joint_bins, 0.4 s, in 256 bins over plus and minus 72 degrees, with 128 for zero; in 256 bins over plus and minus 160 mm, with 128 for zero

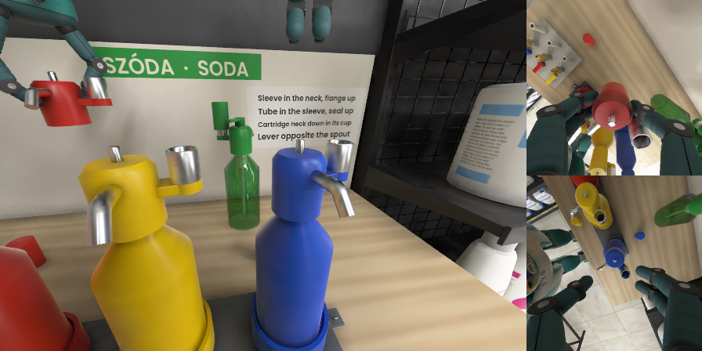R joints 113 47 -64 106 113 -99 98, 367 -35 366, -1 1 -100, 98 -18 -1, 59, tips 0 -39 145, 12 38 147, -12 37 147. L joints 135 70 -124 91 -56 74 -2, 499 288 307, 0 0 -100, 83 -55 0, 41, tips 0 29 144, 12 -29 146, -12 -30 146. Torso joints 471. Base. Camera 201 -1 300, 93 -1 -37, -1 -100 0

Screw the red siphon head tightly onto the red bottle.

127 128 128 128 128 128 128 121 128 128 128 128 128 128 128 128 128 131 137 130 133 126 134 169 52 128 128 128 128 128 128 128 128 128 129 128 128 128
